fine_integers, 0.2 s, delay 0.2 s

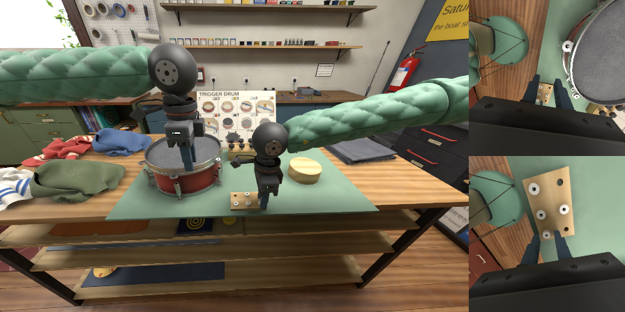R 496 -80 41, 0 -1 -100, 100 5 0, 29. L 486 121 190, 0 0 -100, 100 5 0, 29. Base. Head 1 32. Camera 150 2 423, 84 1 -54, 2 -100 0
49555,-7979,4113,21652,22726,-114,2896,48565,12124,19011,21669,22739,3,2907,0,0,0,172,5574

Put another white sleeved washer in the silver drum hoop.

49552,-7929,3480,21684,22709,-126,2896,48594,12165,19072,21671,22741,6,2907,-1,2,2,202,5574
